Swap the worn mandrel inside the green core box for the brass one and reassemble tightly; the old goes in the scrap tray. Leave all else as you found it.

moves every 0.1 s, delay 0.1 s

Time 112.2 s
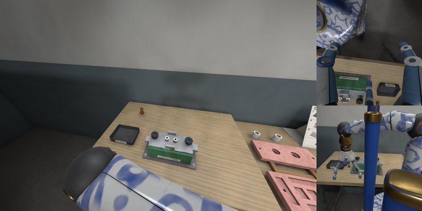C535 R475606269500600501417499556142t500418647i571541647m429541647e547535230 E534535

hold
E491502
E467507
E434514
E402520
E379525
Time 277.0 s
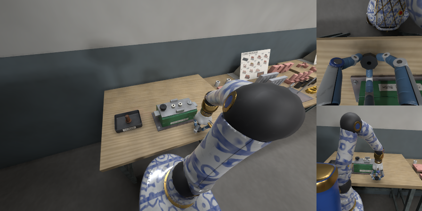C546 R565643340500600500403500524038t500473647i523514647m477514647e541533279 E482546

Ri486491493m515492493
Ri487492494m514492494
hold
R500497500
R500483502500499500500
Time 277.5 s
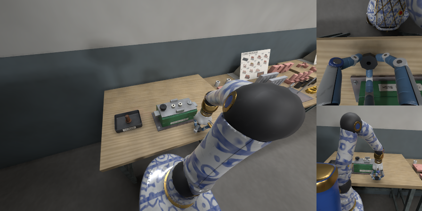C546 R565643340500600500403500524036t500473646i522513646m478513646e541533279 E482546

R499468504500497500500
R497456509500494500500
R496449516500490501500
R493451526500484501500
R490456535500478501500e525502504
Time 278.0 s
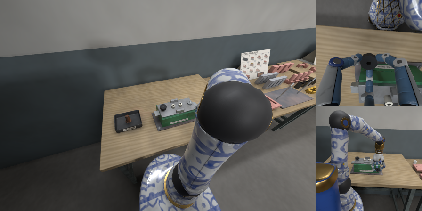C546 R563622346500600500401500512036t500473646i522513646m478513646e529531277 E482546

R488466542500473500500e546506512
R486476548500470500500e556513524
R487484546500471501500e550517531
R488490540500475500500e536517532
R491498528501482500500e522514525
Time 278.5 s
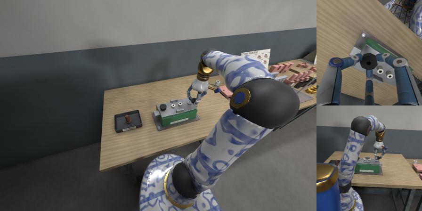C546 R557607369500600500408500462036t500473646i522513646m478513646e550536286 E482546

R495506517501489500500e512509515
R498505508501495500500e505504507
hold
hold
Ri488491495
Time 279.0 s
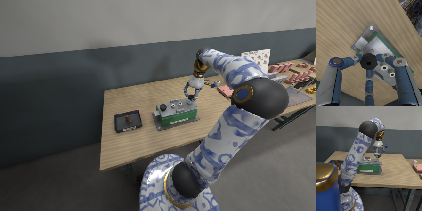C546 R555608376500600500414500449036t500473646i522513646m478513646e557540294 E482546

hold
hold
hold
R499501500
R498503499501500499500
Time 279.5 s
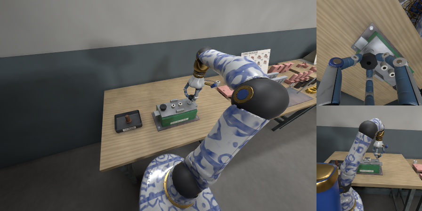C546 R555608376500600500414500449036t500473646i523512646m478513646e557540294 E482546

R498505498501500498500
R499505498
R500505500
R500505500
R500505500i487492495m512491495
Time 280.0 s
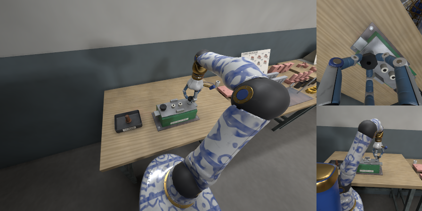C546 R554611375502600501414502449036t500473646i523512646m478513646e556540293 E482546

R500505500
R500505500
R500505500
R500503500
R500500500
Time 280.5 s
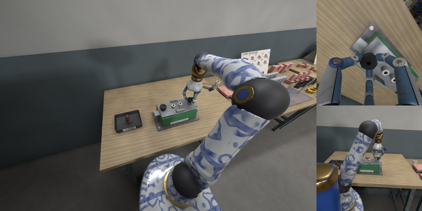C546 R554614375502600501414502449036t500473646i522512646m478513647e557540294 E482546

hold
R500500500
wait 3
R500499499t500510496i489493495m511493495
Rt500504498i495497498m505497498
Rt500499500i501500500m500501500
R500500500i501501500m499501500
Rt500499500i502501500m499501500
Rt500498500i502501500m498501500
Rt500496500i504502500m496502500
Rt500490500i509505500m491505500
Ri509506500m491505500
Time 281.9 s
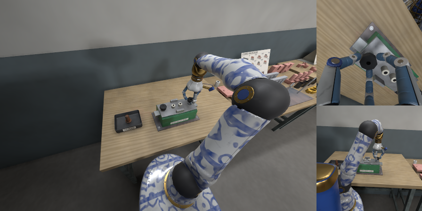C546 R554614375502600501414502449044t500469647i526514647m474515647e557540294 E482546

hold
hold
R494498496497500504500
R489496492494500508500
R494496486494500509500
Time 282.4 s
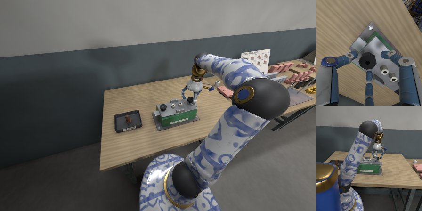C546 R553613374499600500414499449063t500460647i534520647m466520647e557541294 E482546

R499497480495500508500
R494498478497500505500t500505500
R486500482t500507499
R480500492t500508499e488494494
R477500502t500509499e492498504
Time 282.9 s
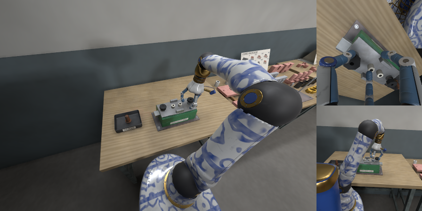C546 R549612365489599493414487450067t500455647i535520647m466520647e557539289 E482546

R477500514e500504514
R483501523t500502500e507509521
R495501524t500497501e510512523
R505501523t500495501e511512521
R514501517t500493501e511510515
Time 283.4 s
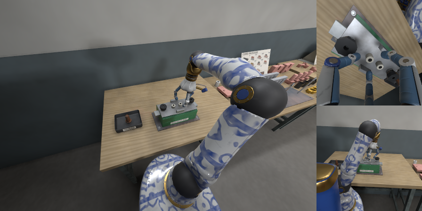C546 R541612372489599492414486450058t500468645i535520647m466520647e557541296 E482546

R521501509t500491501e510507506
R525501498t500489502e507502496
R525501487t500488502e504496487
R519502476t500492501e498491479
R506501474
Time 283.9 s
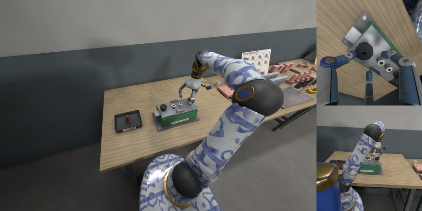C546 R550612374488599493415486449067t500455647i535520647m466520647e562544297 E482546

R495500478t500503500
R488500483t500506500
R481500492t500508500
R477500502t500509499
R477500514t500509499
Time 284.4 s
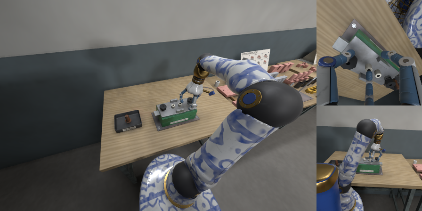C545 R547612364489599493414487450068t500454647i535520647m466520647e556538289 E482546

R481500525
R495501526e508511524
R506501523t500495501
R514501518t500493501
R521501510t500491502
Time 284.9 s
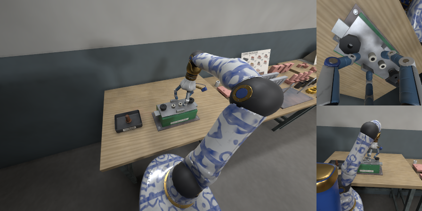C545 R541612374488599492415486450059t500468645i535520647m466520647e559542298 E482546

R525501498t500489502
R525501487t500488502
R520502476t500491501
R507501474e491488477
R495500479t500503500e486487481
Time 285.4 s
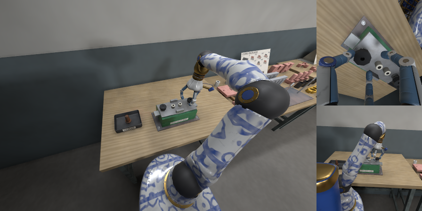C545 R551613372488599493415486449068t500453647i535520647m466520647e561543295 E482546

R487500484t500506500e486490486
R481500492t500508500e489494495
R477500502t500510499e494499504
R478500514t500510499e502505514
R482500525t500506499e508509522
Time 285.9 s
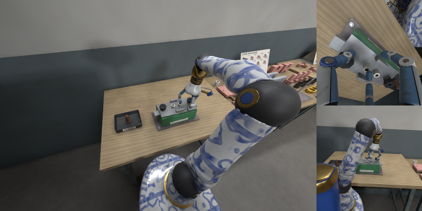C545 R545613365489599492414486451065t500458647i535520647m466520647e554538290 E482546

R495501526t500498500e511512524
R505500524t500495501e511513522
R514501518t500493501e511511515
R521502510t500491502e510507507
R525501498t500489502e508502496
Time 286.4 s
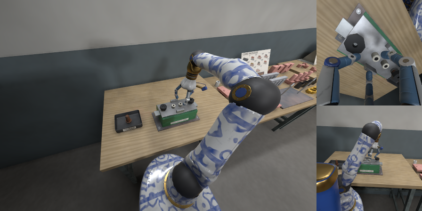C546 R543612375488599493415486450058t500469645i535520647m466520647e560544299 E482546

R525501487t500487502e504497487
R519502476t500491501e499492480
R507501474e493489478
R495500479t500503500
R487500483t500506500
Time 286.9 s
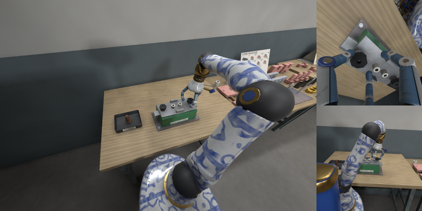C545 R551613370488599493415487449069t500452647i535520647m466520647e560541292 E482546

R481500493t500507500
R478500503t500509500
R478500514t500509499
R479500525t500509499
R493501528
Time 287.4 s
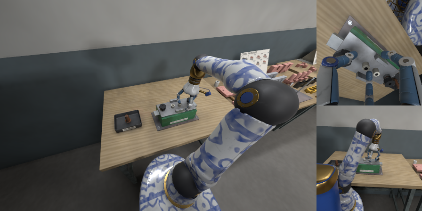C545 R542613366489599493413487452061t500465646i535520647m466520647e556539291 E482546

R506500524t500496501e510512523
R514501518t500493501e508510515
R521502510t500491501e509507507
R525501499t500489502e508502497
R525501488t500487502e504497488
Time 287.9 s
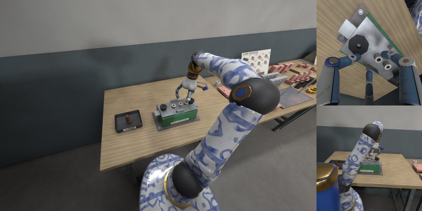C546 R545613376488599493415486449058t500469645i535520647m466520647e561544300 E482546

R520501475t500490502e499492480
R508500473t500499500e493489477
R496501479t500503500e489489481
R490501483t500506500e488491486
R496500489t500507499e493495491
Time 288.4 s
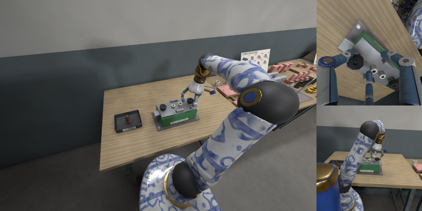C546 R551613367488599493415487450069t500452647i535520647m466520647e559540290 E482546

R506499496t500508499e499499496
R514500508502500497500t500506499
R516502518504500494500t500502500
R509503526504500493500
R502503529504500492500t500499500
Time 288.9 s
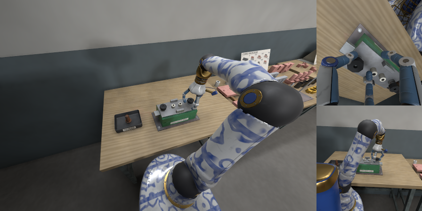C546 R554614368493600496414492449063t500461646i535520647m466520647e558539290 E482546

R499502519503500495500
R499501506502500498500
hold
hold
R500499500t500503500i497498500m503498500
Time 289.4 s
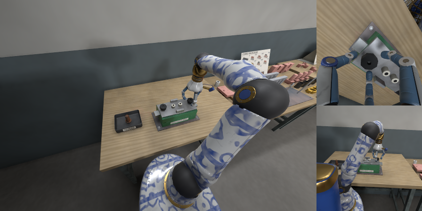C546 R555615376500600500414500449064t500460646i535520647m466520647e559542295 E482546

R500498500t500505500i496497500m505497500
R500499500i496497500
Rt500505500i495497500m505497500
Rt500505500i495498500m505497500
Rt500505500i495498500m505497500
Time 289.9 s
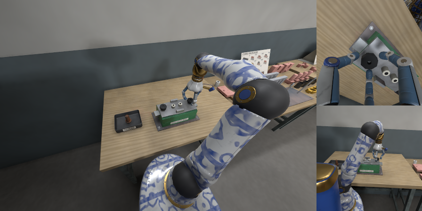C546 R555614376500600500414500449053t500465646i530517647m471517647e559542295 E482546

R500501500t500505500i495498500m505497500
Rt500505500i496497500m505497500
Rt500505500i496497500m505497500
Rt500499500i495497500m501500500
Rt500510496i488493495m513493494
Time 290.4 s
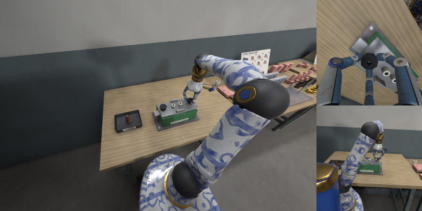C546 R555615376500600500414500449039t500471647i523514647m477513647e559542295 E482546

Rt500520491i476486487m525486486
Rt500522490i475486485m526485484
R500499500t500519492i477487487m524486487
hold
R500499500500504500500
R500499500500522500500
R500499500500540500500e486494500
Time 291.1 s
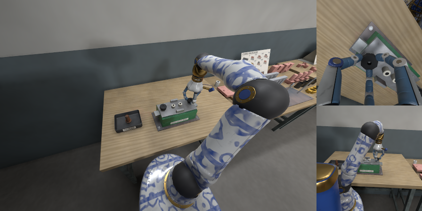C546 R555615376500600500413500451036t500473646i522512646m478513646e559542295 E482546

R500499500500548500500t500519492i475487486m525485486
R500499500500550500500t500522490i472486483m528483483
R500499500499551500500t500525488i469484480m530481480
R500499500499551500500t500526488i468484479m531480479e499500501
R500499500500551500500
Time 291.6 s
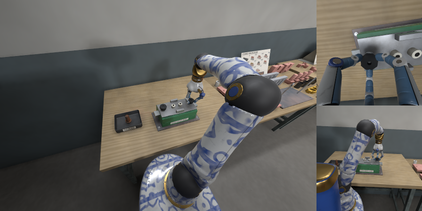C546 R555615376500600500411500545035t500474646i523511646m479513646e553539295 E482546

R500499500500550500500t500520491i473489485m524483485e502500499
R500498500500551500500t500518492i473490486m522482486
R500498500500551500500t500521490i469491483m524479483e500500500
R500499500500551500500t500523489i465492481m525475481e502501500
R501498500500549500500t500524488i463494479m526473479
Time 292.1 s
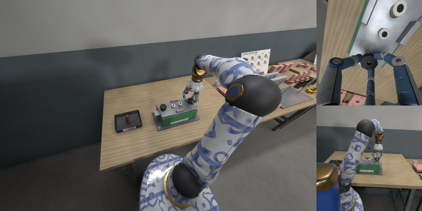C546 R555615376500600500486500599035t500475645i525506646m482517646e553539295 E482546

R500498500500537500500i462496479m524471479
R500500500500486500500i461499479m522468479e502501500
Ri460501480m521466479
hold
hold
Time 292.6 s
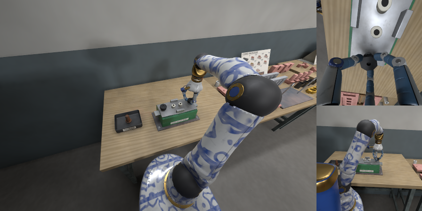C546 R554615376501600500500500600034t500475645i522508645m479516646e554539295 E482546

hold
R502499500t500515494i477495489m520483489
Rt500503499i496500499m503496499
Rt500499500i500501500m499500500
R502499500t500499500i501501500m499500500
R502499500t500499500i500502500m498500500
R502496500t500498500i500502500m498500500
R501482498t500492500i506507500m493503500
R502466495t500485500i512512499m488505500
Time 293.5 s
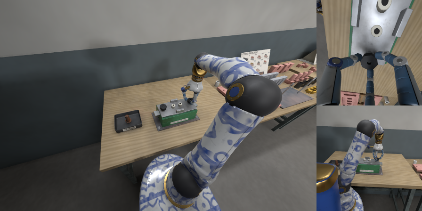C546 R555614376500600500501500600041t500472646i526509646m476517647e553539295 E482546

R504456488t500482501i515513500m485506500
R506453481t500482500i515511500m484507500
R507457476t500483500i514509500m484508500e480490481
R507463476t500490500
R505471480
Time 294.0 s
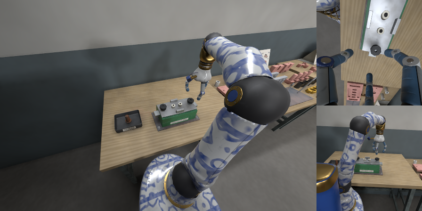C546 R557594369500600500501500600082t500449646i543524646m459525647e546535287 E482546

R504481486i502502500
R502490492
R501497497
hold
hold
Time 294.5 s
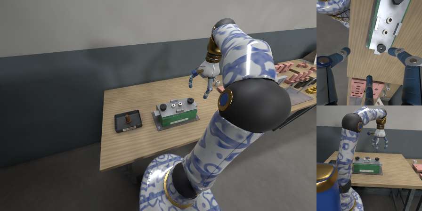C546 R559582361500600500501500600099t500442647i550529646m450529647e541533283 E482546

hold
hold
hold
hold
hold
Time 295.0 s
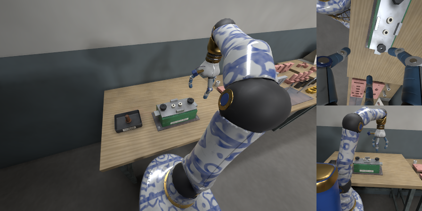C546 R559583361500600500501500600099t500442647i550529646m450529647e541533283 E482546

hold
hold
hold
hold
hold
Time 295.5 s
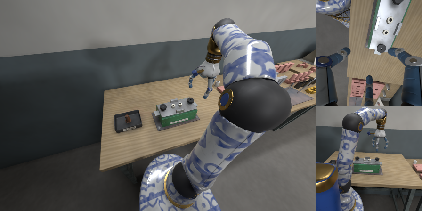C546 R559583361500600500501500600099t500442647i550529646m450529647e541533283 E482546

done
